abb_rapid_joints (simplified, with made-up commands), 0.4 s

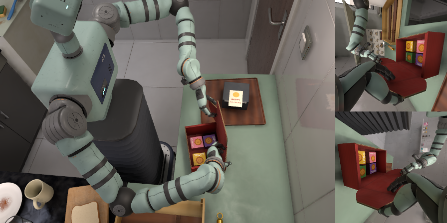R joints 33 38 -13 89 114 -90 -83, 526 -187 986, 60 30 -74, -46 89 0, 42, tips 11 8 104, 17 59 105, 4 65 105. L joints 75 48 -88 113 37 -41 20, 479 15 985, 66 -1 -75, 2 100 0, 41, tips 11 -8 104, 18 -58 105, 4 -67 105. Torso joints 327. Base. Camera 472 -558 1873, -17 52 -84, 98 13 -12
T_ROB_R: MoveAbsJ [32.9,37.7,-13.5,88.8,113.6,-90.1,-83.1], v10, fine, tool0;
T_ROB_R: g_MoveTo 41.7;
T_ROB_R: Set_thumb [11.2,7.8,104.5];
T_ROB_R: Set_index [17.4,58.6,105.4];
T_ROB_R: Set_middle [3.9,65.5,105.1];
T_ROB_L: MoveAbsJ [75.3,47.6,-87.7,112.8,36.9,-40.7,19.6], v10, fine, tool0;
T_ROB_L: g_MoveTo 41.4;
T_ROB_L: Set_thumb [11.4,-8.4,104.4];
T_ROB_L: Set_index [17.8,-58.0,105.2];
T_ROB_L: Set_middle [3.7,-66.8,105.2];
Set_torso [327.2];
Set_base [0.0,0.0,0.0];

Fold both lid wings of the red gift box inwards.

T_ROB_R: MoveAbsJ [26.2,36.8,-12.9,101.7,94.3,-78.6,-66.7], v150, fine, tool0;
T_ROB_R: g_MoveTo 37.9;
T_ROB_R: Set_thumb [12.7,8.2,104.6];
T_ROB_R: Set_index [17.4,50.6,105.4];
T_ROB_R: Set_middle [3.2,65.9,105.3];
T_ROB_L: MoveAbsJ [69.3,40.0,-81.0,115.2,36.5,-69.1,39.9], v80, fine, tool0;
T_ROB_L: g_MoveTo 37.4;
T_ROB_L: Set_thumb [12.8,-9.1,104.5];
T_ROB_L: Set_index [17.8,-50.5,105.2];
T_ROB_L: Set_middle [3.6,-67.0,105.4];
Set_base [0.0,0.1,0.0];
